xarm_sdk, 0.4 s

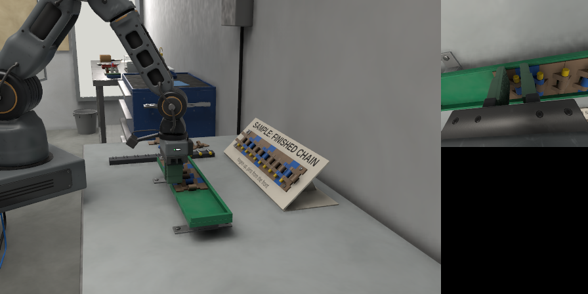R 333 -263 79, 0 1 -100, 49 87 0, 20. Base. Camera -303 -1018 459, 70 65 -29, 69 -73 2
arm.set_servo_cartesian([332.6, -262.7, 79.1, 179.9, -0.4, 150.7])
arm.set_gripper_position(181)
base.move(0.0, 0.0, 0.0)

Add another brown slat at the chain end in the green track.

arm.set_servo_cartesian([332.3, -262.4, 81.4, 179.9, -0.3, 150.7])
arm.set_gripper_position(293)
base.move(0.1, 0.0, 0.0)
